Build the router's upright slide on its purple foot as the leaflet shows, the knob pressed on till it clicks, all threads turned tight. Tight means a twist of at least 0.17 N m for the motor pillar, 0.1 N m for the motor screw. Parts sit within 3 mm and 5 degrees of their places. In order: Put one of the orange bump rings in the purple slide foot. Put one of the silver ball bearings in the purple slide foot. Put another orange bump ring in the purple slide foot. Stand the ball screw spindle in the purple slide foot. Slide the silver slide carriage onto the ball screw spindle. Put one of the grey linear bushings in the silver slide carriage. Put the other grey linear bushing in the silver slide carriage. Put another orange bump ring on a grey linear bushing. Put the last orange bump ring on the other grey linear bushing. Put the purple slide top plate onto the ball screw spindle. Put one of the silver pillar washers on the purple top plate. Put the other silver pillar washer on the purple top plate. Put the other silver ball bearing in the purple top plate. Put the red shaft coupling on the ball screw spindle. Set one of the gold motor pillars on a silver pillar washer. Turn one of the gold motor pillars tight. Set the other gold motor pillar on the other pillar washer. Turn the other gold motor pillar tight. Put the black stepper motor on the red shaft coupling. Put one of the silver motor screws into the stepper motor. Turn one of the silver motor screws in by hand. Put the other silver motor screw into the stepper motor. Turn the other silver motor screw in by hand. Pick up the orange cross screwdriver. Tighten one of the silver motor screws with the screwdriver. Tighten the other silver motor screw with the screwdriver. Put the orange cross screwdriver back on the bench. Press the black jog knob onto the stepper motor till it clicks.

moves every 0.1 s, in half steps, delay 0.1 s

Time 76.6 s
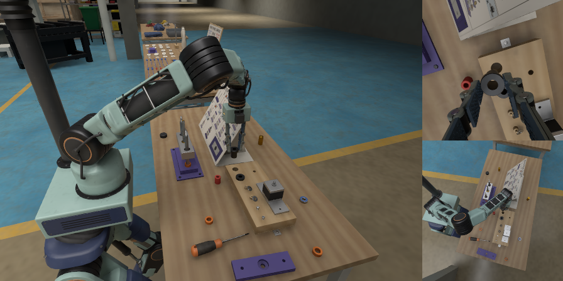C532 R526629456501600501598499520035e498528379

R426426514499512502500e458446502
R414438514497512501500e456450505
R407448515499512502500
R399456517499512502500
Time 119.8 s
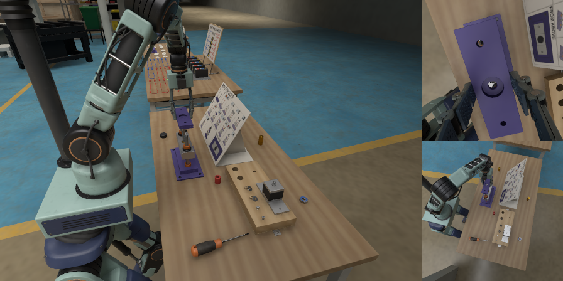C532 R473607481501600500597499525056e470503401

R500510500
R501516498501500503500
R500518500
R500522500500500500500
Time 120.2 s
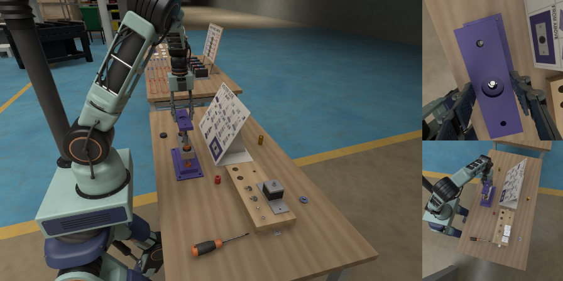C532 R473610481500600500597500525056e471504401

R500526500
R500530500
R500530500
R500518500
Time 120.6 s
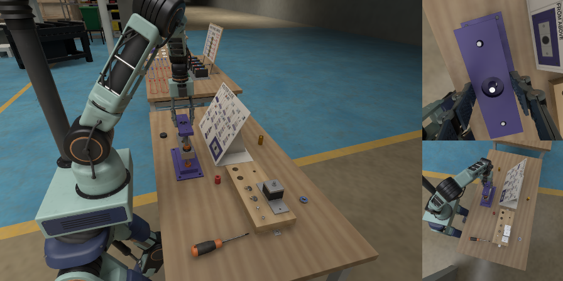C532 R473616481500600500597500525056e473505403

hold
hold
hold
R500500500500500500511
hold
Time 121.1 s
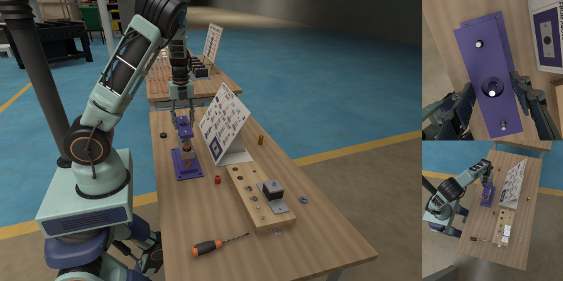C532 R473618481500600500597500525056e474506404

hold
hold
hold
hold
R501480498500502500500e500496488
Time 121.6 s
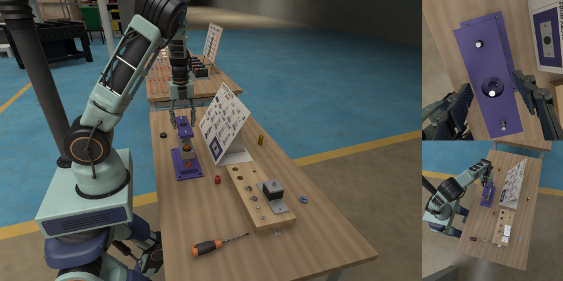C532 R473618481500600500597500525067e474506404

R503460495500506500500
R518452485500516500500
R533454473500524500500
R555466455500536500500
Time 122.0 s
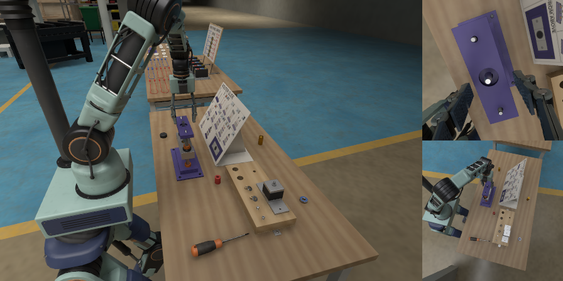C532 R476610479501600500599499516067e471504401

R572480440500546500500
R581496433499554502500
R587508429499562502468
R587516429500568500500
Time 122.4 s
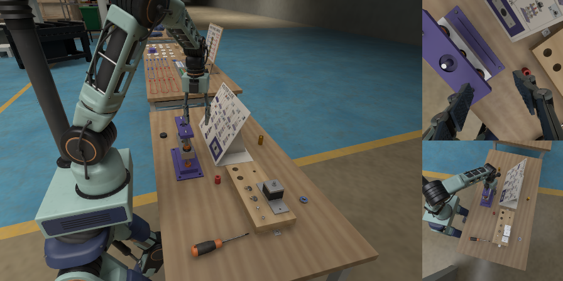C532 R491606466500600500598500480067e466499391

R585522428500572500500e502500476
R585526428498574499500e512506479
R585530428498576499500e516508484
R584534430499576497500e520510488
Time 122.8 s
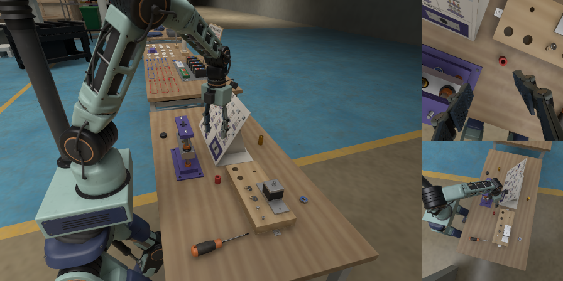C532 R510611450499600500573501432066e467500386

R580540434499574497500
R578548434498574499500
R576556437500572500500
R568564444499566497500
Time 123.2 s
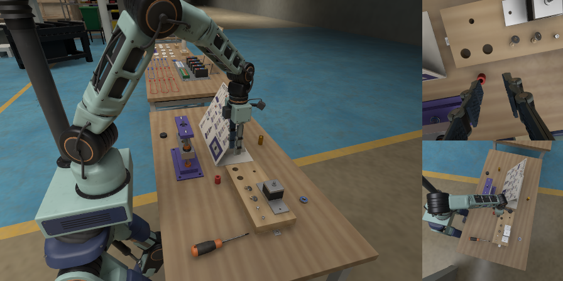C532 R527621435499600500526500403035e473503384

R561574452499560497500
R548586463499552497500
R537592470499546497500
R520580484499534497500e541540509
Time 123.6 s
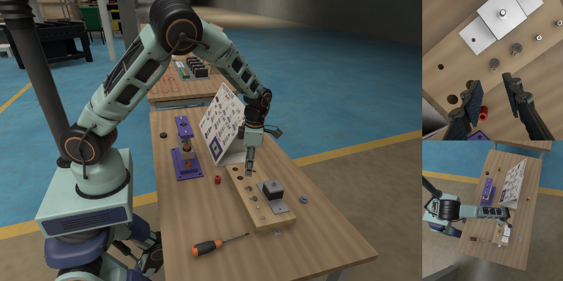C532 R539638425499600500482500402035e484511384

R508562493501522498500e530532508
R503536499501510498500e514516508
Re503504506
R499500502498500499500
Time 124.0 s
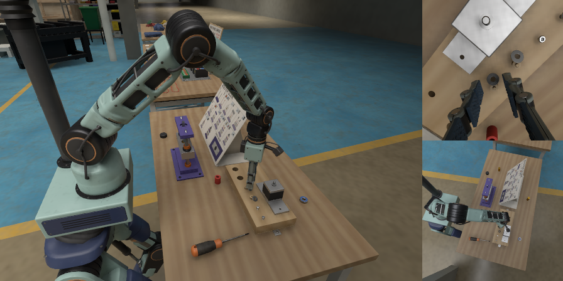C532 R542649423500600500468500405035e491518386

hold
hold
R498514499
R498528499503500499500
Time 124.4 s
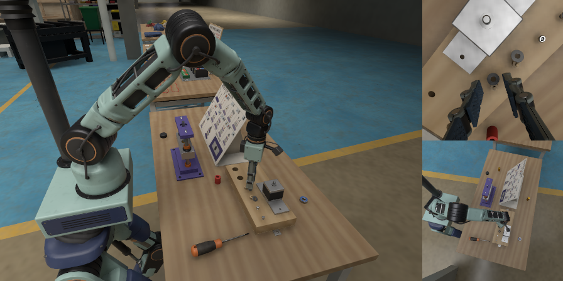C532 R542649423500600500468500405035e491518387

R498530499
R498522499500500500500
R500514500
R500508500
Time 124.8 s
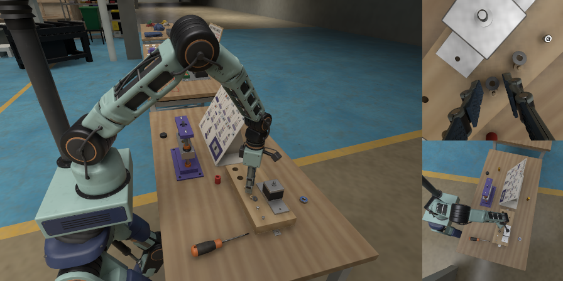C532 R541655423500600500468500405035e493521387

R500504500
hold
hold
R500500500500500500474
hold
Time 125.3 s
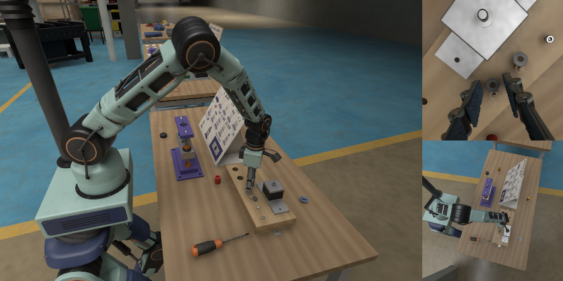C532 R541656423500600500468500405035e493521388

hold
hold
hold
hold
